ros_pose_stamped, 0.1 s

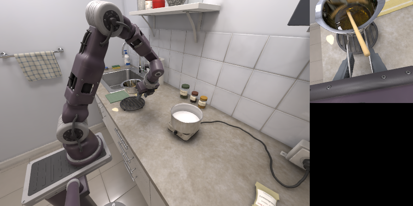R 460 155 129, 1 59 -80, 100 -2 0, 39. Camera 162 -388 495, 49 67 -56, 81 -59 0
pose: {position: {x: 0.4595, y: 0.1554, z: 0.1291}, orientation: {x: -0.678, y: -0.665, z: -0.224, w: 0.218}}
gripper: {position: 0.0385}

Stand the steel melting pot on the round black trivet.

pose: {position: {x: 0.4544, y: 0.1703, z: 0.0770}, orientation: {x: -0.673, y: -0.669, z: -0.223, w: 0.223}}
gripper: {position: 0.0000}
